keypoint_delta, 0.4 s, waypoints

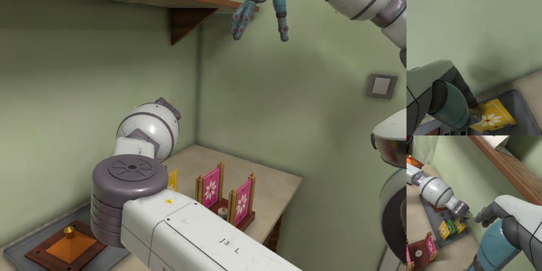R 175 14 875, 0 100 0, -100 0 -4, 119, tips 21 -14 152, 30 130 154, 6 130 155. L -221 474 883, -4 100 1, 92 5 -40, 0, tips 21 -46 153, 25 -64 155, 9 -54 85. Base. Camera 1411, 2 37 93, 100 -4 0

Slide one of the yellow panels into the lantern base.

R500500500t500500500i500500500 L503442505t502487496i502513495m500500495 B500500500
